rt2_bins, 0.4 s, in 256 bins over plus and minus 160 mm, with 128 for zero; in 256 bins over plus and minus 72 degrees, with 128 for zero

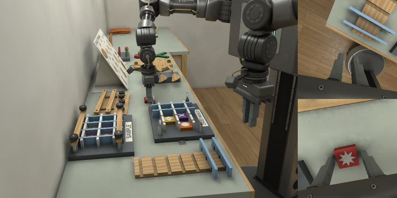R 479 -300 781, 0 0 -100, -34 -94 0, 57. L 440 310 923, 0 0 -100, -9 -100 0, 17. Base. Camera 982 857 1304, -37 -85 -39, -91 41 -4

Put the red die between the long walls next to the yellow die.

0 128 128 127 128 128 128 179 128 128 128 128 128 128 216 128 128 128
